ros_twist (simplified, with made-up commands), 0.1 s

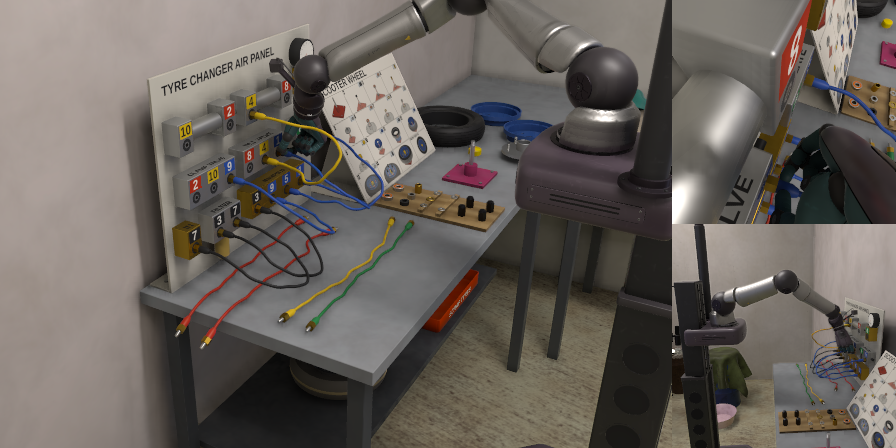R 707 -10 994, 42 32 -85, -1 -94 -35, 2, tips 16 33 107, 19 55 110, 6 45 62, -10 43 56, -22 41 51. Base. Camera -172 1310 1616, 44 -78 -45, -87 -50 1

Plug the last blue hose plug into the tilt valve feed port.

twist: {linear: {x: 0.000, y: 0.000, z: 0.000}, angular: {x: 0.00, y: 0.00, z: 0.00}}
gripper: {position: 0.000}
thumb: {thumb_x: 0.000, thumb_y: 0.000, thumb_z: 0.000}
index: {index_x: 0.000, index_y: 0.000, index_z: 0.000}
middle: {middle_x: 0.000, middle_y: 0.000, middle_z: 0.000}
ring: {ring_x: 0.000, ring_y: 0.000, ring_z: 0.000}
little: {little_x: 0.000, little_y: 0.000, little_z: 0.000}
cmd_vel: {linear: {x: 0.000, y: 0.000}, angular: {z: 0.00}}
